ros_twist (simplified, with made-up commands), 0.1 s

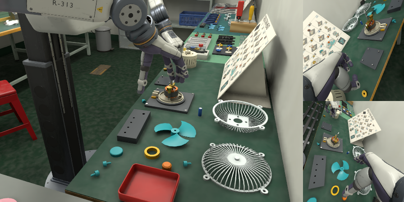R 458 -258 193, 0 -1 -100, 49 87 0, 96, tips 15 -12 123, 21 106 124, 4 106 125, -13 107 122, -28 104 102. L 364 250 67, 0 0 -100, -84 54 0, 15, tips 17 -26 106, 17 -68 108, 6 -44 74, -10 -40 66, -21 -39 60. Base. Camera 628 -820 459, -28 83 -48, 95 32 0

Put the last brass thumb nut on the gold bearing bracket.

right_twist: {linear: {x: 0.000, y: 0.000, z: 0.000}, angular: {x: 0.00, y: 0.00, z: 0.00}}
right_gripper: {position: 0.096}
right_thumb: {thumb_x: 0.000, thumb_y: 0.000, thumb_z: 0.000}
right_index: {index_x: 0.000, index_y: 0.000, index_z: 0.000}
right_middle: {middle_x: 0.000, middle_y: 0.000, middle_z: 0.000}
right_ring: {ring_x: 0.000, ring_y: 0.000, ring_z: 0.000}
right_little: {little_x: 0.000, little_y: 0.000, little_z: 0.000}
left_twist: {linear: {x: -0.103, y: 0.125, z: -0.057}, angular: {x: 0.00, y: -0.01, z: 0.10}}
left_gripper: {position: 0.016}
left_thumb: {thumb_x: 0.000, thumb_y: 0.000, thumb_z: 0.000}
left_index: {index_x: 0.000, index_y: 0.000, index_z: 0.000}
left_middle: {middle_x: 0.000, middle_y: 0.000, middle_z: 0.000}
left_ring: {ring_x: 0.000, ring_y: 0.000, ring_z: 0.000}
left_little: {little_x: 0.000, little_y: 0.000, little_z: 0.000}
cmd_vel: {linear: {x: 0.000, y: 0.000}, angular: {z: 0.00}}
